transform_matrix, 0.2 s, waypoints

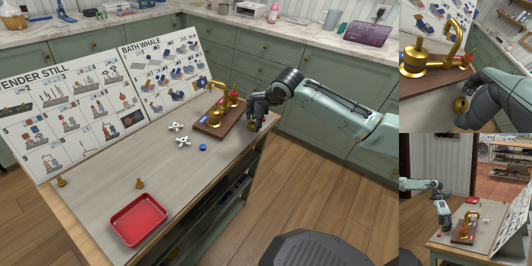R 550 -75 43, 0 0 -100, 71 -71 0, 61, tips 19 16 149, 31 95 150, 8 96 150, -13 50 74. Base. Camera 264 590 561, 49 -58 -65, -74 -67 4
matrix: 0.708 0.706 0.001 0.550 0.706 -0.708 0.001 -0.075 0.002 0.000 -1.000 0.043; gripper: 0.061; thumb: 0.019 0.016 0.149; index: 0.031 0.095 0.150; middle: 0.008 0.096 0.150; ring: -0.013 0.050 0.074
base: 0.000 0.000 0.000

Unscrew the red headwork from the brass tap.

matrix: 0.713 0.701 0.002 0.555 0.701 -0.713 0.001 -0.077 0.002 0.001 -1.000 0.080; gripper: 0.062; thumb: 0.019 0.015 0.149; index: 0.031 0.096 0.150; ring: -0.013 0.049 0.079
